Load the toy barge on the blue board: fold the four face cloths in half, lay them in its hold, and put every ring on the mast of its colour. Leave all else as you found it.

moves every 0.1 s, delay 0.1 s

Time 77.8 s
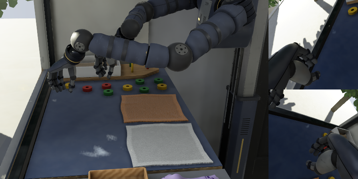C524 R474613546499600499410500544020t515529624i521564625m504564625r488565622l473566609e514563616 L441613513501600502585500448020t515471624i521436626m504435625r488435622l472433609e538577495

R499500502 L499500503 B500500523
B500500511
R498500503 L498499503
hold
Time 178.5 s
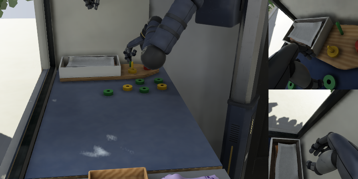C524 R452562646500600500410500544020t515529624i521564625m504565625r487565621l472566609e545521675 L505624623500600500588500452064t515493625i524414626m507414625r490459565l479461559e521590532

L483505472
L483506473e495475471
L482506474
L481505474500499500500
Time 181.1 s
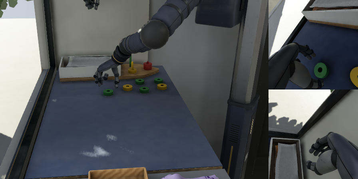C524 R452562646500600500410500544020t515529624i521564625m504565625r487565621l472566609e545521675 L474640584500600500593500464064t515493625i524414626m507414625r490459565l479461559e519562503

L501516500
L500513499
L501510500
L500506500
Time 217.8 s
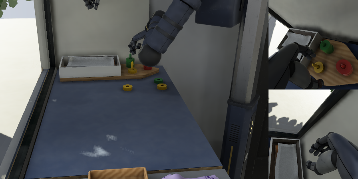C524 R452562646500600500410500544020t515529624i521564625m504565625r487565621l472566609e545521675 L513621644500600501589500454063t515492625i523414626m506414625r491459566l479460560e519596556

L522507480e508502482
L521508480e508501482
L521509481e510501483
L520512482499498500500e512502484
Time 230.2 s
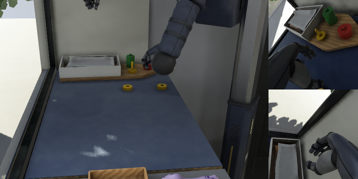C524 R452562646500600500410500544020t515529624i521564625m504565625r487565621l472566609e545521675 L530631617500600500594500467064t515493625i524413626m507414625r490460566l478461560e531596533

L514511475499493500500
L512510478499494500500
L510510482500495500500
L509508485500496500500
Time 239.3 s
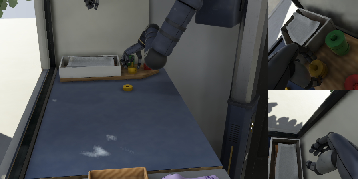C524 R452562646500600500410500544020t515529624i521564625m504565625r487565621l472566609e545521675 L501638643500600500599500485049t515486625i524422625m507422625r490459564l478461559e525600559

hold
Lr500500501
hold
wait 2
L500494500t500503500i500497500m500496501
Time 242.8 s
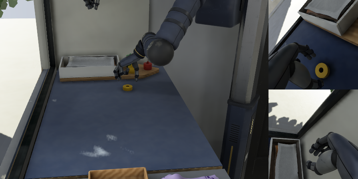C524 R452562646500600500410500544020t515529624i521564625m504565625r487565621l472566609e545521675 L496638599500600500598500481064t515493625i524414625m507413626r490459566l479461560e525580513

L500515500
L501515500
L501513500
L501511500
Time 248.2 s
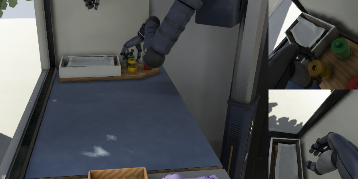C524 R452562646500600500410500544020t515529624i521564625m504565625r487565621l472566609e545521675 L501629643501600500599499486040t515483625i524428626m506427625r490459565l479460558e523599561

L500504500
hold
L500500500
hold
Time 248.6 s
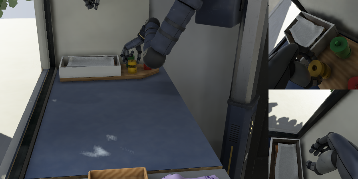C524 R452562646500600500410500544020t515529624i521564625m504565625r487565621l472566609e545521675 L501630643501600500599499486040t515483625i524428626m506427625r490459565l479460558e524599560

L500501500
L500506500
L501511500
L501509500
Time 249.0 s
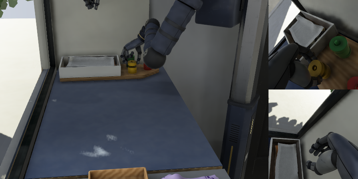C524 R452562646500600500410500544020t515529624i521564625m504565625r487565621l472566609e545521675 L501632643501600500599499486040t515483625i524428626m506427625r490459565l479460558e524599560

L500504500
hold
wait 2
Lt500499500
Lt500501500i500499500m500499500
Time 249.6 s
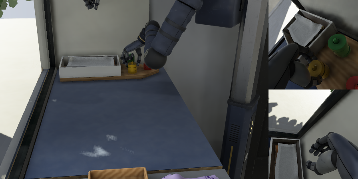C524 R452562646500600500410500544020t515529624i521564625m504565625r487565621l472566609e545521675 L501634643501600500599499486040t515483625i524428626m506427625r490459565l479460558e525600560

Lt500502500i500497500m500497500
Lt500504500i500496500m500496500
Lt500506500i500492500m500493500
Li500491500m500492500l500500501
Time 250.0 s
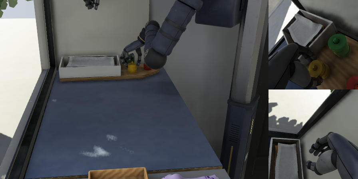C524 R452562646500600500410500544020t515529624i521564625m504565625r487565621l472566609e545521675 L501634643501600500599499486047t515486625i524424626m506424625r490459565l479460558e525600560

hold
Lr500500501
hold
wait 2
L501493500
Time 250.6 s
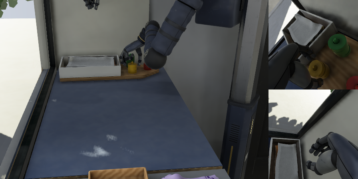C524 R452562646500600500410500544020t515529624i521564625m504565625r487565621l472566609e545521675 L501634643501600500599499486058t515490625i524416626m506417625r490459566l478460559e525600560

L501486500e494497503
L500480500
L499478499
L499478497500501500500
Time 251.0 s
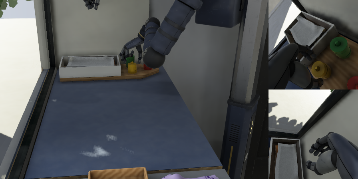C524 R452562646500600500410500544020t515529624i521564625m504565625r487565621l472566609e545521675 L501629643500600500599500486058t515490625i524416626m506417625r490459566l478460559e523599560

L498480494499503500500
L494483487499504500500
L492485481500504500500
L492489480500503500500
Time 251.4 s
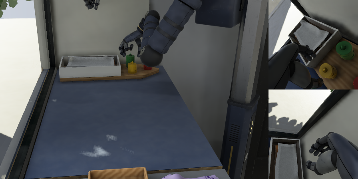C524 R452562646500600500410500544020t515529624i521564625m504565625r487565621l472566609e545521675 L500620641500600500598500482058t515490625i524416626m506417625r490459566l478460559e520597559

L493493483500502500500
L496496491
L499499497
hold
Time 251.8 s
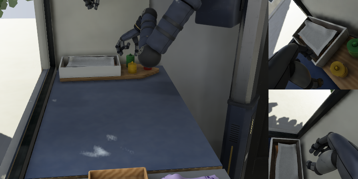C524 R452562646500600500410500544020t515529624i521564625m504565625r487565621l472566609e545521675 L497617634500600500598500479058t515490625i524416626m506417625r490459566l478460559e518595552

hold
Rt500496500i500505500m500504500r500505500l500505500 L498499496500501500500t500504500i499496500m500495500e496496494
Rt500487500i500513500m500513500r500513500l500512500 L495498491t500513500i499487500m500487500
Rt500480500i500520500m500520500r500520500l499520500 L491497485500502500500t500518499i500484500m500480500
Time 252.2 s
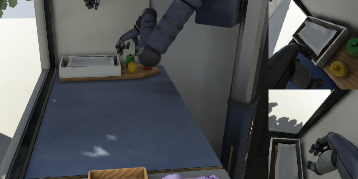C524 R452562646500600500410500544022t515528624i521565625m504566625r487566621l472568609e545521675 L496617633500600500598500479060t515491625i524415626m506415625r490459566l478460559e518594551

Rt500475500i500524500m500524500r501518501l500520499 L489497481500502500500t500517498i500487499m500483500
Rt500474499i500525500m500521501r501520500l501519496 L486496476500503500500
Rt500479498i500520499m500520500r500520500l501514495 L484495472500503500500i500495499
Rm500513499l500510495 L483495470500504500500i500496499
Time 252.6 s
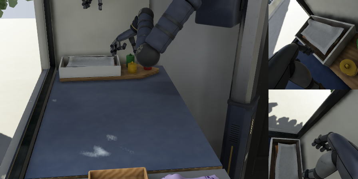C524 R452562646500600500410500544079t515500625i521595626m504593626r488590622l472593608e545521675 L491616626500600500597500475096t515511623i524398625m506395625r490459566l478460559e516591542

Rm500507499r500508499l499506497 L483494470500504500500e496477463
Rr500504499 L483494470500504500500
L483494471500503500500
L483495471500503500500
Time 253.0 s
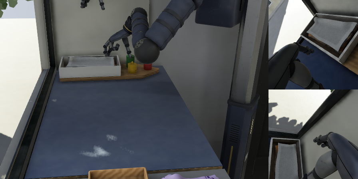C524 R452562646500600500410500544096t515488623i521605624m504606625r488606621l472603603e545521675 L484613613500600500595500470096t515512623i523397625m506394625r490459566l478460559e514582526

L483495471500504500500
L483495470500504500500
L483495470500503500500
L483495470500503500500
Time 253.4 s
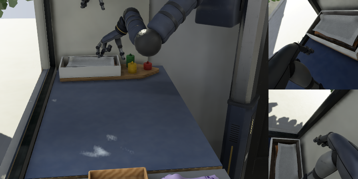C524 R452562646500600500410500544096t515488623i521606624m504606625r487607621l472604602e545521675 L476611601500600500594500465096t515512623i523397625m506394625r490459566l478460559e515569513

L483495470500504500500
L483494470500504500500
L483494471500503500500e499448481
L485495475500503500500
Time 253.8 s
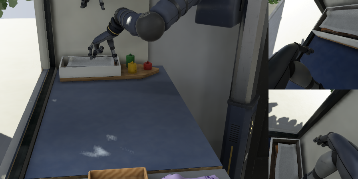C524 R452562646500600500410500544096t515488623i521606624m504606625r487607621l472604602e545521675 L468609588500600500592499460096t515512623i523397625m506394625r490459566l478460559e515552501

L487496479500503500500
L491497484
L493498489500501500500
L497499494
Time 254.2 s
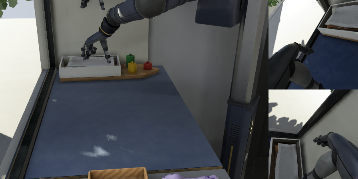C524 R452562646500600500410500544096t515488623i521606624m504606625r487607621l472604602e545521675 L462607579500600500590499456096t515512623i523397625m506394625r490459566l478460559e514534497

hold
hold
hold
hold
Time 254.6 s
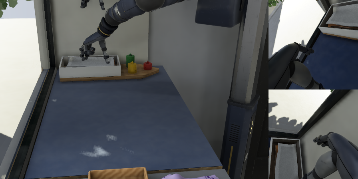C524 R452562646500600500410500544096t515488623i521606624m504606625r487607621l472604602e545521675 L462607577501600500590499456096t515512623i523397625m506394625r490459566l478460559e514530497

hold
hold
hold
hold
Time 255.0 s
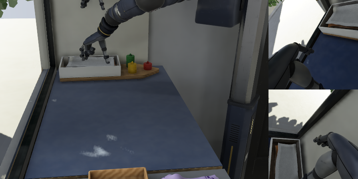C524 R452562646500600500410500544096t515488623i521606624m504606625r487607621l472604602e545521675 L462607578501600500590499456096t515512623i523397625m506394625r490459566l478460559e514530497

hold
hold
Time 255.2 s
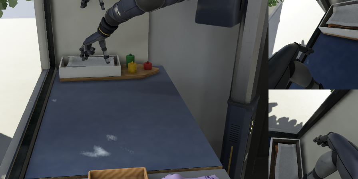C524 R452562646500600500410500544096t515488623i521606624m504606625r487607621l472604602e545521675 L462607578501600500590499456096t515512623i523397625m506394625r490459566l478460559e514530497

hold
hold
hold
hold
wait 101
done
